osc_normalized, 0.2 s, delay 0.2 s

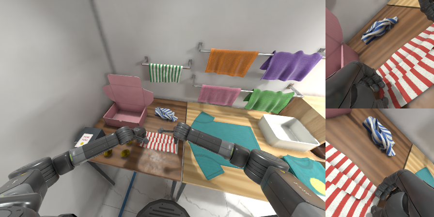R 480 -14 798, -11 -1 -99, 99 4 -11, 19, tips 15 30 125, 21 64 125, 4 64 126, -12 64 122, -28 66 110. L 460 203 786, 2 0 -100, -99 17 -2, 19, tips 15 -30 124, 21 -64 125, 4 -64 125, -13 -64 122, -28 -66 109. Base. Head 8 42. Camera 81 13 1436, 72 10 -68, 14 -99 0

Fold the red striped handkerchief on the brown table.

[-0.046, 0.010, -0.040, 0.014, -0.075, 0.003, 0.60, 0.000, 0.000, 0.000, 0.000, 0.000, 0.000, 0.000, 0.000, 0.000, 0.000, 0.000, 0.000, 0.000, 0.000, 0.000, 0.000, -0.002, -0.015, 0.000, 0.000, 0.000, 0.61, 0.000, 0.000, 0.000, 0.000, 0.000, 0.000, 0.000, 0.000, 0.000, 0.000, 0.000, 0.000, 0.000, 0.000, 0.000, 0.000, 0.000, 0.000, 0.000, 0.000]
